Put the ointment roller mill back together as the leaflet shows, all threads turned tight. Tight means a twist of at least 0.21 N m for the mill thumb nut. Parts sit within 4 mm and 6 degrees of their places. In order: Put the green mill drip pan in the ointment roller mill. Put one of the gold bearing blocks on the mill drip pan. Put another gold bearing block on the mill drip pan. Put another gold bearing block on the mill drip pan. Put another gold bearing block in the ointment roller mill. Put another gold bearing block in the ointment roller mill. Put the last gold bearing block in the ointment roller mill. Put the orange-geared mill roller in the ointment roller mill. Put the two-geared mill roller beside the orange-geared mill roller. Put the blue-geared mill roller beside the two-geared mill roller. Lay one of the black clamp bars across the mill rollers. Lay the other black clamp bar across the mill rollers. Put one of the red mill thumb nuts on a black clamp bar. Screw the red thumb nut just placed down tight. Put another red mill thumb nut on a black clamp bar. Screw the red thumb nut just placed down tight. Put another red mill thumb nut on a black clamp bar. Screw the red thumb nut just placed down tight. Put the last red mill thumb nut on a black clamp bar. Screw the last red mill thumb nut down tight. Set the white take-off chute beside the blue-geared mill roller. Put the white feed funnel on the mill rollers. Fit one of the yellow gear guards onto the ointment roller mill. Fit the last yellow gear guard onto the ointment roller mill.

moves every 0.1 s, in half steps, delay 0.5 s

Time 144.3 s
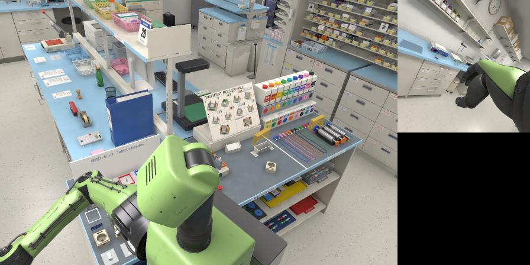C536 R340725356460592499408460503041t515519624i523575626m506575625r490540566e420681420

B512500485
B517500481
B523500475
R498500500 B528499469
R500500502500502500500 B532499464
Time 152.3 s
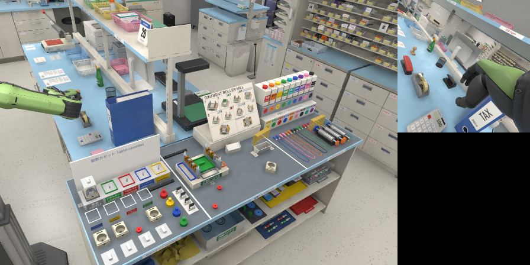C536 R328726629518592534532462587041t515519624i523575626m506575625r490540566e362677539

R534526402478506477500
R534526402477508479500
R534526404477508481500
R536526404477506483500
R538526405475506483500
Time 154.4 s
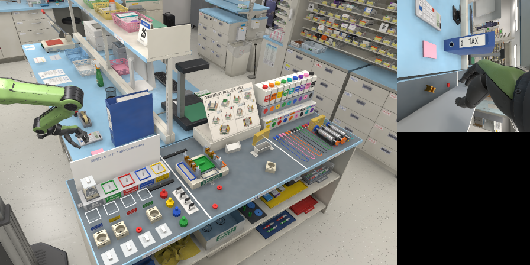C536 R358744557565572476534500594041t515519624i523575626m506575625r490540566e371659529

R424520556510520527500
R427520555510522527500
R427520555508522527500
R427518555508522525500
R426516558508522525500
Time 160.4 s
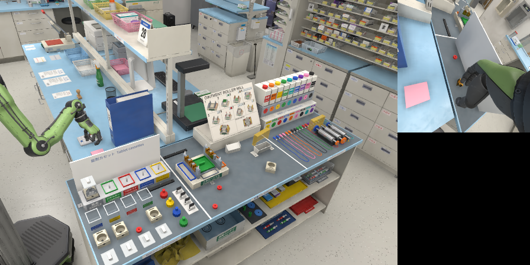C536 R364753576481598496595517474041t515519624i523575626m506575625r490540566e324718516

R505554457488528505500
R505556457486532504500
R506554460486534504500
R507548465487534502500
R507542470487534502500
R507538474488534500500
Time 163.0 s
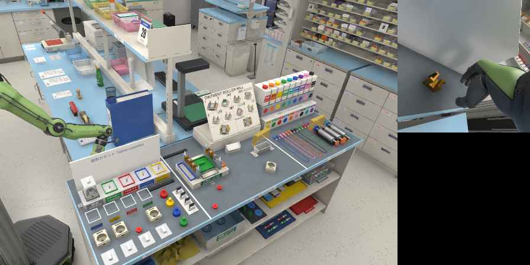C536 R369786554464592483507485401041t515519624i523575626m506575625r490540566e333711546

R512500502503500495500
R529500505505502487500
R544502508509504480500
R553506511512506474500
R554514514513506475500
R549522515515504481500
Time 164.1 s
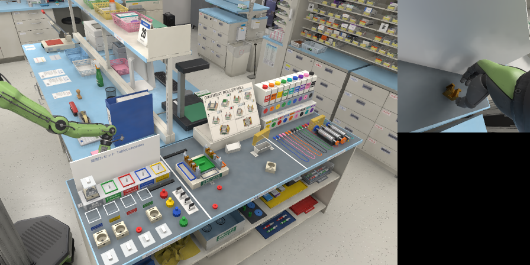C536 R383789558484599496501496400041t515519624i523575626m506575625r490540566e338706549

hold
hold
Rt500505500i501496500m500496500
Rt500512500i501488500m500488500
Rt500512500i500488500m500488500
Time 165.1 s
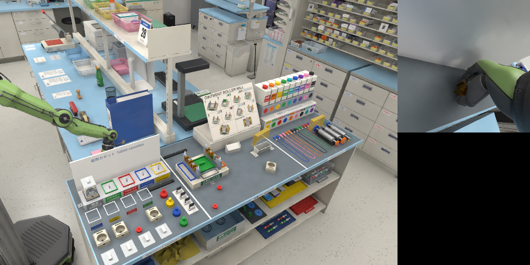C536 R384796558485599502499502400023t515528624i524566626m506566626r490540566e340702555

Rt502521494r500500497
Rt502520494i498490497r500500497
hold
Rr500500497
hold
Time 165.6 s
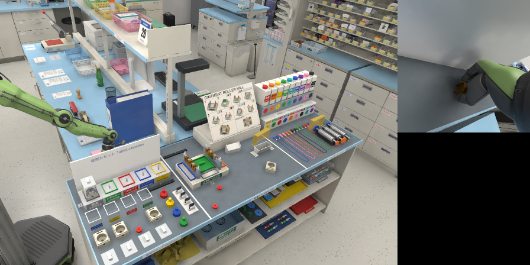C536 R384796558485599502499502400020t515528624i524563625m506564625r490540564e340702555

Ri499490497r500501497
R500492500497500501500
R500484500495500502500
R500470500493500501500t501519494r500501498
R500462500491498500500
R505464512499488497500
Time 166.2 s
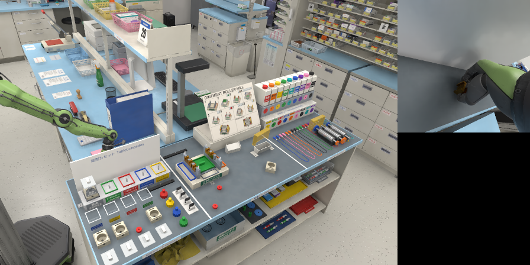C536 R384796558485599502499502400020t515529624i523564625m506564625r490541559e340702555

R513474523508476498500
R517482527513470498500
R520486527515466497500
R521486525515466494500
R520484522515466494500
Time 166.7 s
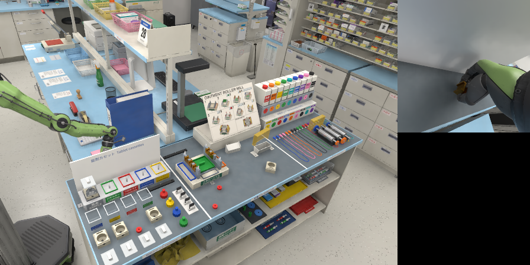C536 R384789558485599496501497400020t515529624i524564625m506564625r490542556e338706550

R518480521513466493500
R516476520512466491500
R516474520512466491500
R515472519510466490500
R515468519508466489500
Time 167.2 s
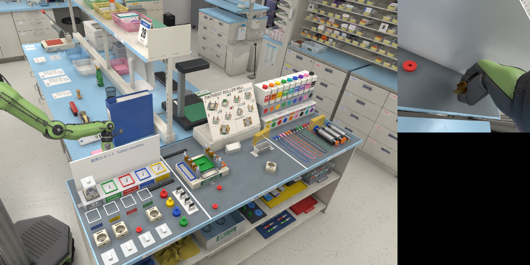C536 R390784565488599505533509406020t515529624i524564625m506564625r490542556e335711539

R513466518508466489500
R514466517507468488500
R514464517506468489500
R514462517505466487500
R514460517503466486500
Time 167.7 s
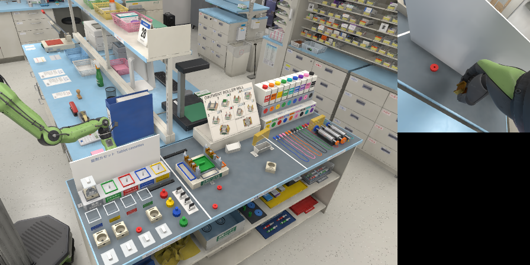C536 R394777571494599512562513422020t515529624i524564625m506564625r490542556e333713529

R513460514503466486500
R513458514501466485500
R515458510502468483500
R518458510501468482500
R519460506501468482500
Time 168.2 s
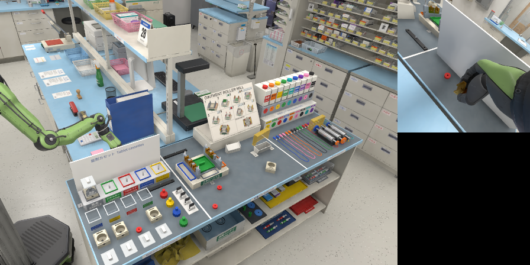C536 R398768575501599516582509443020t515529624i524564625m506564625r490542556e334713521

R521462503501470482500
R521466500500474484500
R518474496500480487500
R511486497500490491500
hold
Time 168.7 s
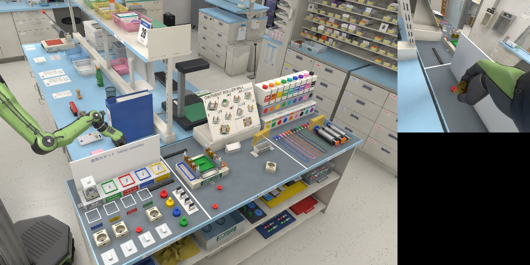C536 R403757578511598519596494473020t515529624i524564625m506564625r490542556e337708510

R499500502500500500500
hold
hold
B497500503
B492500507
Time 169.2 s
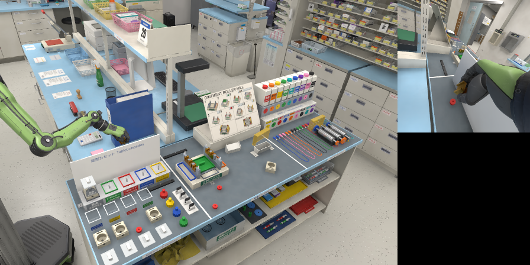C536 R407751577518596521598484488020t515529624i524564625m506564625r490542556e339704504

B486500512
B480500517
B475500522
R497496498 B469499527
B464499532
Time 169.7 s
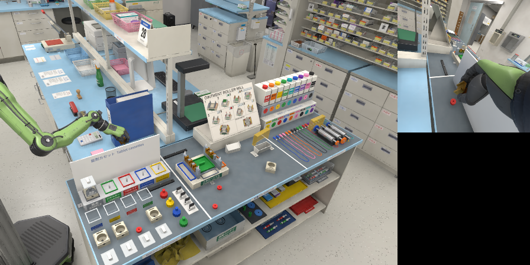C536 R407751578518596521598484488020t515529624i524564625m506564625r490542556e339704504

B459499536
R498498499 B455498539
B449498545
B445498548
B442497551
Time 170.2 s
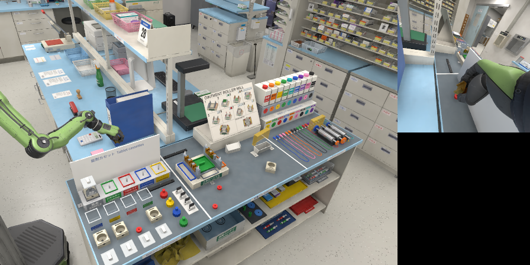C536 R395751580516596522599484497020t515529624i524564625m506564625r490542556e335704500

R499498499 B438497555
B435497557
B432496559
B430496563
B427496563
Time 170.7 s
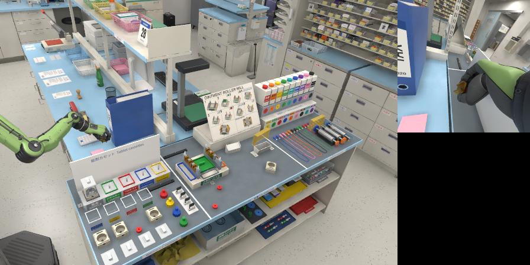C536 R374751580512596525598484514020t515529624i524564625m506564625r490542556e328705491

B426495564
R500500500 B425495567
B425495565
B425495564
B425495566
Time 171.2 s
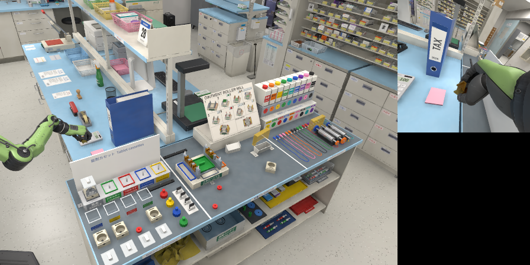C536 R347751574506596527592484535020t515529624i524564625m506564625r490542556e322705478

B425495565
B426495563
B428495562
B431495560
B433496557
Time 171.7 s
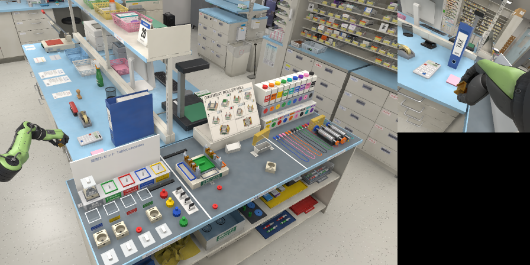C536 R319751562499596527581484557020t515529624i524564625m506564625r490542556e319705462

B436496554
B439496552
B443496550
R500500500 B447497544
B451497539
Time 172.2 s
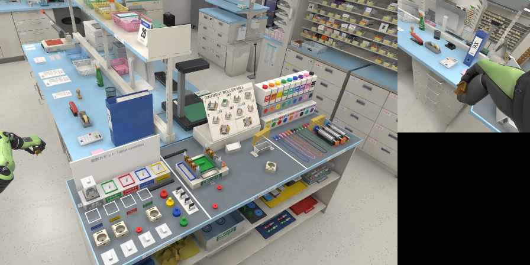C536 R298751546493596527567484573020t515529624i524564625m506564625r490542556e319705450

B456498535
B461498531
B466499526
B471499521
B476499516
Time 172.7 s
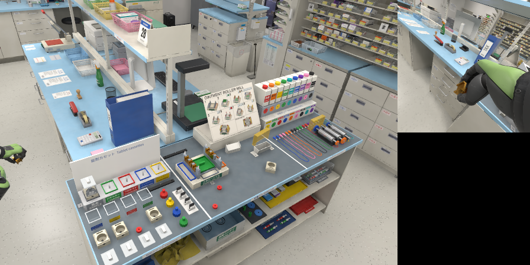C536 R281751526488596525550484585020t515529624i524564625m506564625r490542556e322705435

R502500500 B482499512
B488500507
B494500503
B497500503
B495500506
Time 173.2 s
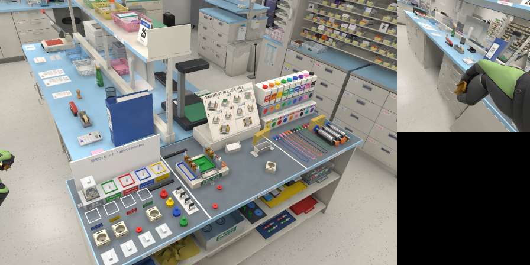C536 R275751516486596523541484590020t515529624i524564625m506564625r490542556e324705430

B490499512
B484499516
B478499518
B472499520
R501498498 B466499524
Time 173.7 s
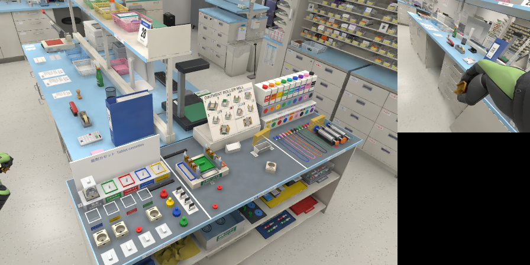C536 R275751512485596523539484591020t515529624i524564625m506564625r490542556e327704427

B461499529
R499498497 B457499533
B452499538
B448498543
R501498498 B444498548
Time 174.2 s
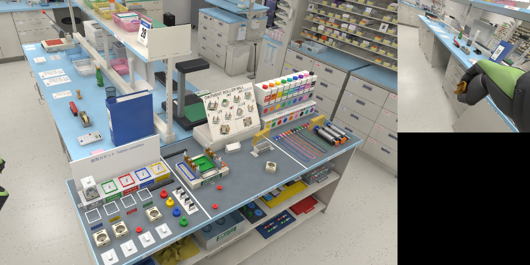C536 R269751504483596522531484594020t515529624i524564625m506564625r490542556e328704423

B440498551
B437497553
B434497558
B431497560
B429496561
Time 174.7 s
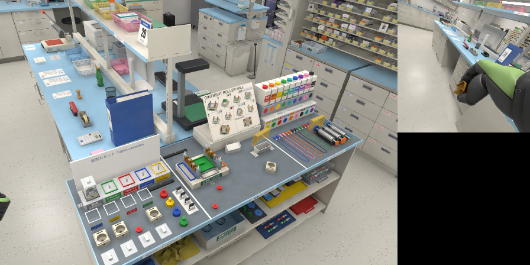C536 R263751484480596519515484598020t515529624i524564625m506564625r490542556e335705414

R500500500 B427496565
B426496565
B426496566
B425495568
B425495567
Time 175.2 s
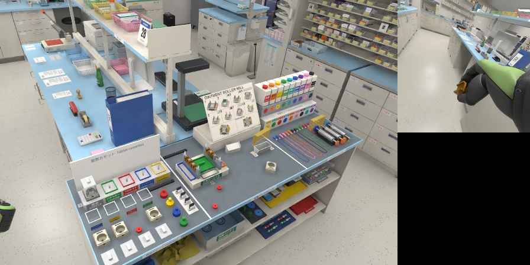C536 R261751457476596514494484599020t515529624i524564625m506564625r490542556e346705404

B426495565
B426495564
B427495563
B429496560
B432496559
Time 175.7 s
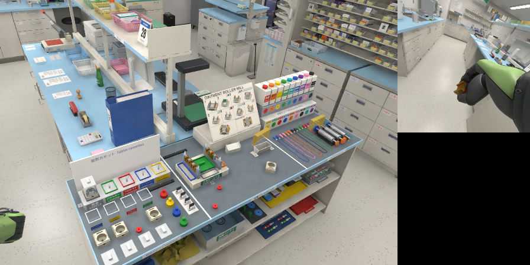C536 R264751427474596508470484594020t515529624i524564625m506564625r490542556e359705396

B434496557
B438496554
B441497550
B445497546
B449497543
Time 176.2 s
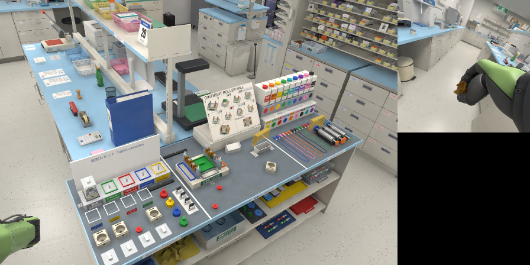C536 R275751399473596501449484584020t515529624i524564625m506564625r490542556e374705392

B453498539
R500500498 B458498533
B463499529
R500500500 B468499525
B473499520
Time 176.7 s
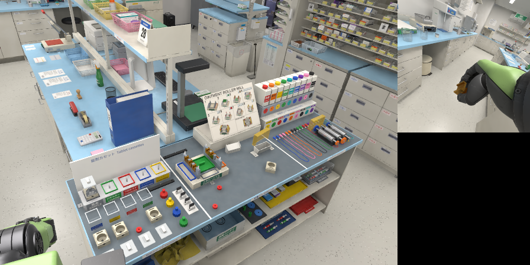C536 R287751379473596496433484573020t515529624i524564625m506564625r490542556e386705391

B479499516
R500500500 B485500510
B490500506
hold
R498500498 B497500502
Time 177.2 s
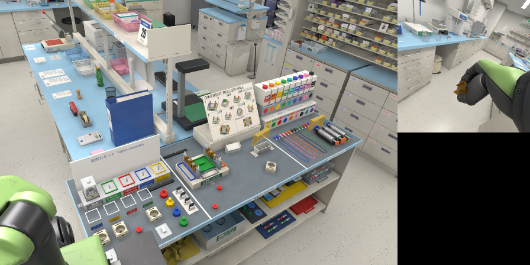C536 R297751369473596493425484565020t515529624i524564625m506564625r490542556e393704392

B494500502
B488500502
B483500501
B477500499
B472500498
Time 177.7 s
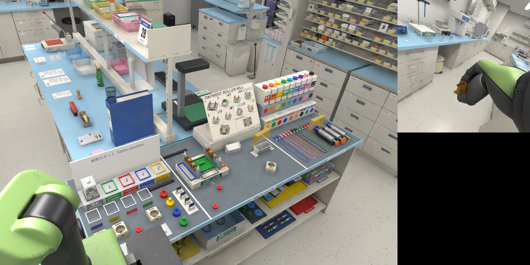C536 R301751368474596492424484563020t515529624i524564625m506564625r490542556e397704394

B467500496
B463500496
B459500496
B454500497
B450501497
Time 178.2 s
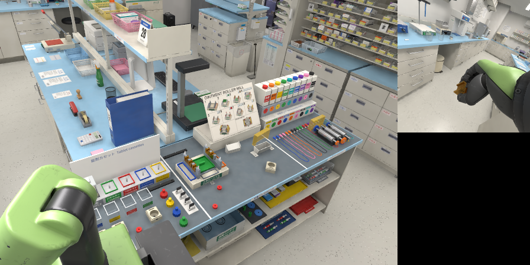C536 R309751371474596492423484562020t515529624i524564625m506564625r490542556e405704398

B446501497
B442501498
B439501500
B436501500
B433500501
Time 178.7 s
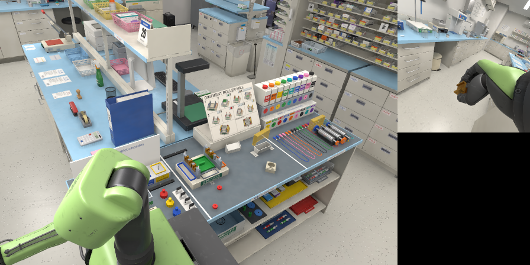C536 R328751383474596492423484562020t515529624i524564625m506564625r490542556e425704410

B431500501
B429500501
B427501500
B425500501
B425500502
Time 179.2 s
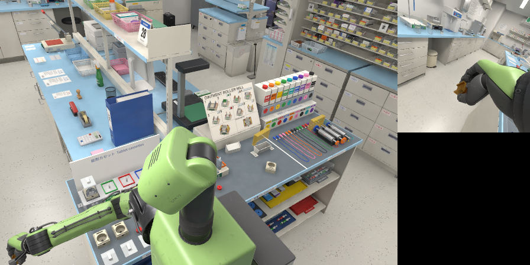C536 R353751399474596492423484562020t515529624i524564625m506564625r490542556e447704424

B425500501
B423500500
B423500501
B424500501
B426500500
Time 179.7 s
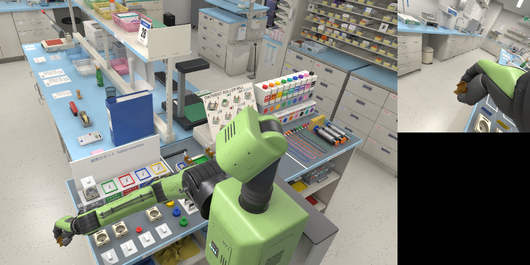C536 R390751421474596492423484562020t515529624i524564625m506564625r490542556e486704447

B426500500
B427500501
B429500501
B432500501
B435500500
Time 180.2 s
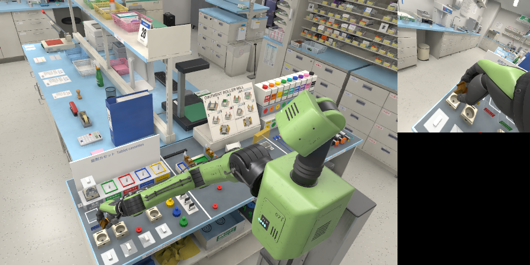C536 R425751442474596492423484562020t515529624i524564625m506564625r490542556e521704468

B437500500
B440500500
B443500500
B447500500
B451500501
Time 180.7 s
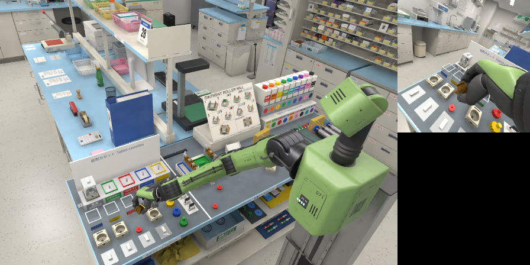C536 R457751461474596492423484562020t515529624i524564625m506564625r490542556e553704487

B456500501
B461500500
B465500500
B469500500
B474500500
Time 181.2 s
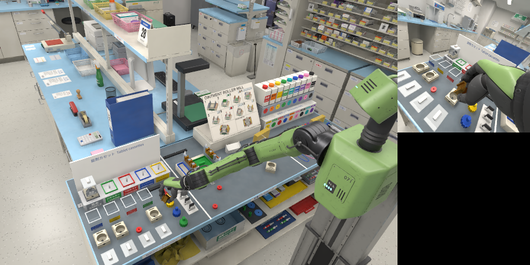C536 R482751476474596492423484562020t515529624i524564625m506564625r490542556e578704503

B480500500
B485500500
B490500501
B495500501
hold
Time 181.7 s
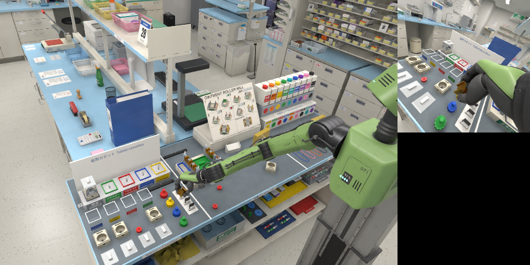C536 R497751485474596492423484562020t515529624i524564625m506564625r490542556e593704512

hold
R505500518502492504500
R512500539506484510500
R519504561509476512500
R520508575506468510500
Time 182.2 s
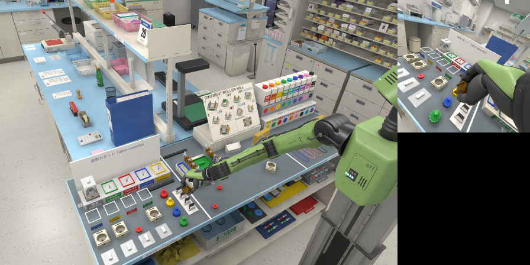C536 R501751488474596492423484562020t515529624i524564625m506564625r490542556e597704515

R518512585506464506500
R514514585506462500500
R512514589506464494500
R513510593505464490500
R515504595507464486500
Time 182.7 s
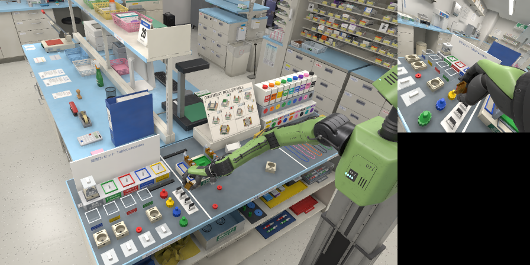C536 R504752499468594492415475547020t515529624i524564625m506564625r490542556e602692529

R517496597507466486500
R517488599509466484500t502520494m500492498r500501500
R521480599511466483500
R527476595511468485500
R534472590511468487500
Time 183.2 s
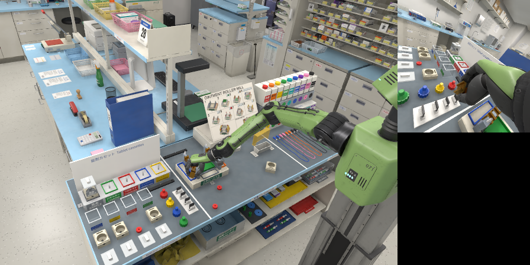C536 R508756524478597488403480515020t515529624i524564625m506564625r490542556e598668541

R546474586511466489500
R556478581512464491500
R568486573510464494500i498489497m500491496
R575492562510464496500
R576500548508466498500
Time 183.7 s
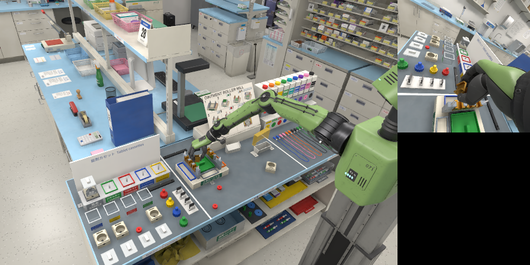C536 R514752548493599492401492486020t514530624i524564625m506564626r490543556e593658541

R574506536506470500500
R559510523502478502500
R545510514502484502500
R524504505
R508500502
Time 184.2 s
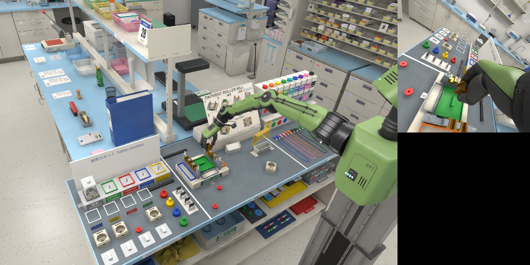C536 R531748568500600501411500455020t514529624i523564626m507564626r490543556e595658542

hold
hold
hold
hold
R500502498e498506500
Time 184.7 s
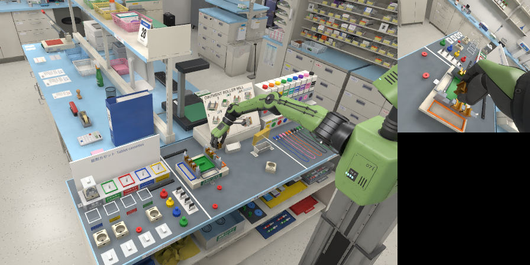C536 R543750573499600503419500441020t514529624i523564626m507564626r490543556e600662544

R500514498e498516500
R500524500e498526500
R500522500e498526500
R500510500e498516500
Re498504500
hold
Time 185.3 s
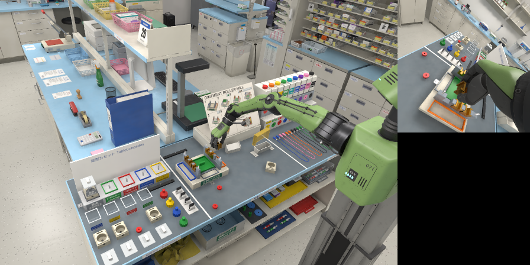C536 R542751572499600503419501442020t514529624i523564626m507564626r490543556e600663544

hold
hold
R502512500502502502500
R502526500506504504500
R504540500510506506500
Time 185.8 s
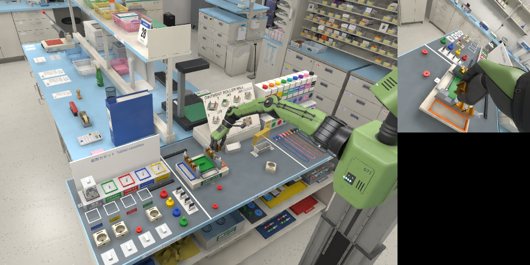C536 R542754573499600503419501442020t514529624i523564626m507564626r490543556e600666544

R504546498512506507500
R502540498510506507500
R502530498506506506500
R500516500504502504500
hold
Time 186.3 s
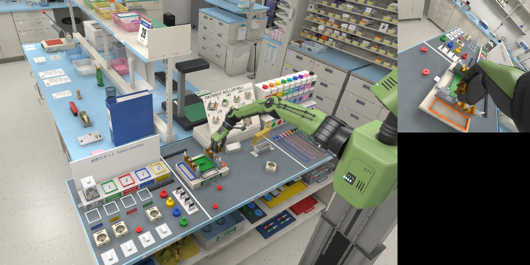C536 R543758573497600506418501443020t514529624i523564626m507564626r490543556e601667544

R500498500500500500500
hold
Rt503519494i499490497m499490496
hold
hold
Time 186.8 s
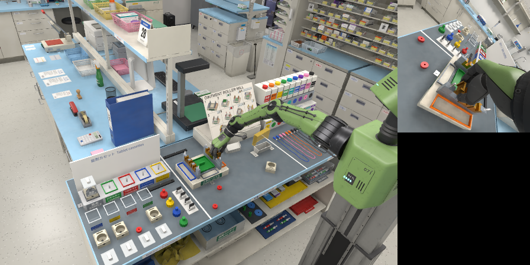C536 R543766573492599513415500447020t514529624i523564626m507564626r490543556e605671544

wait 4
R500500500
hold
R500502500
R500502500
R500502500
R500504500e500506500
R500506498e500510500
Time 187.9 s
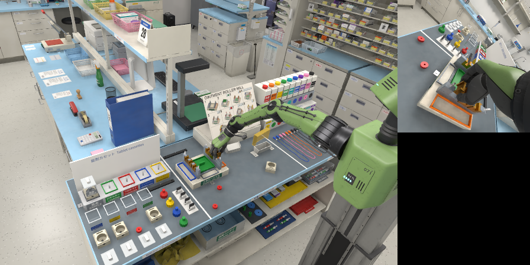C536 R543766573492599513415501447020t515529624i524564626m506564626r490543556e605671544

R500506500e500510500
R500506500e500508500
R500508500e500510500
R502508500e500510500
R502508500e500510500
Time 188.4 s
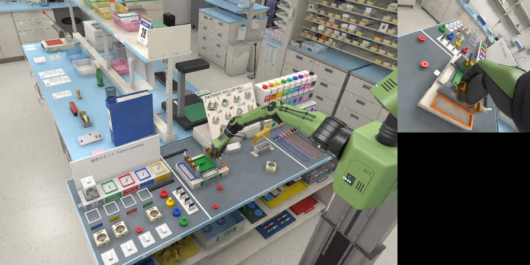C536 R543767573492599513415500447020t515529624i524564626m506564626r490543556e605672544

R502510500e500512500
R502510500e500512500
R502510500e500512500
R502508500e500514500
R502510502e500512500
